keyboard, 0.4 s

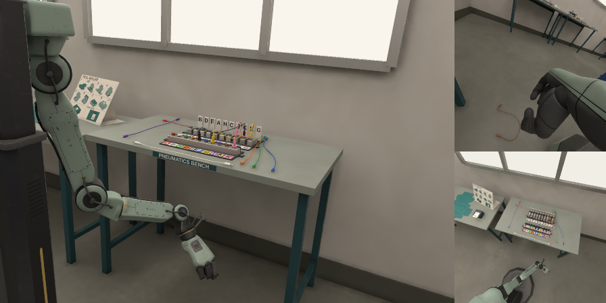R -14 886 1188, 20 97 13, 55 0 -83, 12, tips 22 34 129, 23 78 130, 8 52 90, -13 49 80. Base. Camera 1400, 2 31 95, 100 -7 0

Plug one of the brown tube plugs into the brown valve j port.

> f15
